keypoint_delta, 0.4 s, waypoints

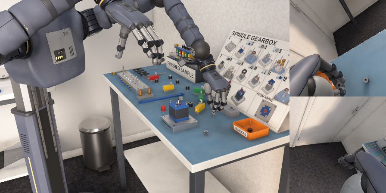R -25 192 729, 0 100 0, 87 0 -49, 96, tips 15 -12 123, 21 106 124, 4 106 125, -13 107 122, -28 104 102. L 233 479 1019, -1 100 0, -50 0 87, 6, tips 15 -35 124, 24 -55 125, 6 -57 125, -10 -42 56, -22 -41 51. Base. Camera 575, -2 38 92, 100 5 0

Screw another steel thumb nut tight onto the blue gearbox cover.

R500500500 L486475504498499487505499511t502489496i498507497m500505498r500500500l500500501 B500500500
